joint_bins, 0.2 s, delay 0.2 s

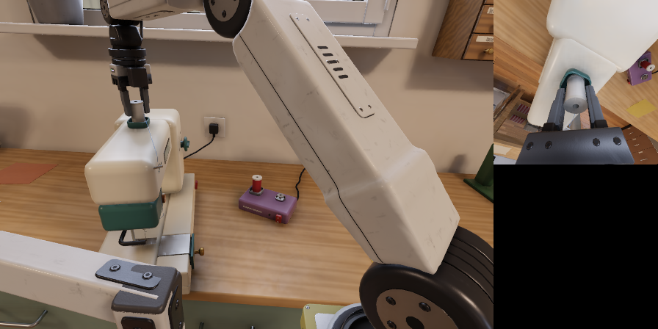R joints -47 41 54 0 85 0, 499 422 1190, 0 0 -100, 73 -68 0, 28. Camera -46 155 1348, 89 3 -46, 6 -100 3

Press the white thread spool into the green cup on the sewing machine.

128 128 128 128 128 128 204
